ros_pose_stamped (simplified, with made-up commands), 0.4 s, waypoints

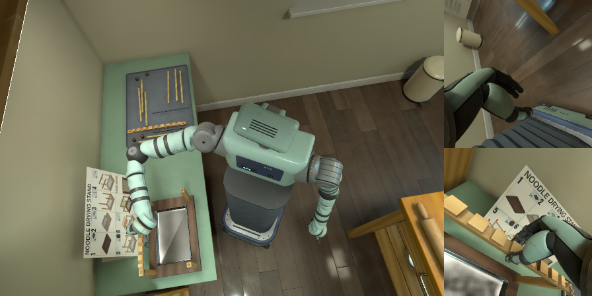R 460 -413 1034, -3 8 -100, 34 -94 -8, 17, tips 10 23 106, 17 51 105, 3 55 105. L 40 354 555, 5 -40 -92, 79 -55 28, 30, tips 13 -18 104, 17 -61 105, 3 -60 105. Base. Camera 457 67 2300, -36 -21 -91, -37 93 -6
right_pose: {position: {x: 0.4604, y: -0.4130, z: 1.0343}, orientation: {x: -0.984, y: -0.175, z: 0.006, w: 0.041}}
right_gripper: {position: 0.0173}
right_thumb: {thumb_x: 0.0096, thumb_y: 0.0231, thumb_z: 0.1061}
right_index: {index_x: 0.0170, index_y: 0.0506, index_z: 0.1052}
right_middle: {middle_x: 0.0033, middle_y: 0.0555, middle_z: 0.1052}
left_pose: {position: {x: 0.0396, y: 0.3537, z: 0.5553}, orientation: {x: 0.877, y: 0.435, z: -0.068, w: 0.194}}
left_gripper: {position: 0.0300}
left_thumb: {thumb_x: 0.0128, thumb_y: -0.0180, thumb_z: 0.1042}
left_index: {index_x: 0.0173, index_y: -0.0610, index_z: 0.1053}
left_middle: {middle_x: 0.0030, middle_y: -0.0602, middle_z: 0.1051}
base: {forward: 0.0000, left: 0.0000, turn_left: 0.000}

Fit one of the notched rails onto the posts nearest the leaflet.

right_pose: {position: {x: 0.4600, y: -0.4129, z: 1.0282}, orientation: {x: -0.984, y: -0.175, z: 0.006, w: 0.041}}
right_gripper: {position: 0.0022}
right_thumb: {thumb_x: 0.0101, thumb_y: 0.0266, thumb_z: 0.1056}
right_index: {index_x: 0.0170, index_y: 0.0470, index_z: 0.1042}
right_middle: {middle_x: 0.0033, middle_y: 0.0545, middle_z: 0.1052}
left_pose: {position: {x: 0.0393, y: 0.3537, z: 0.5553}, orientation: {x: 0.877, y: 0.435, z: -0.068, w: 0.194}}
left_gripper: {position: 0.0297}
left_thumb: {thumb_x: 0.0130, thumb_y: -0.0184, thumb_z: 0.1042}
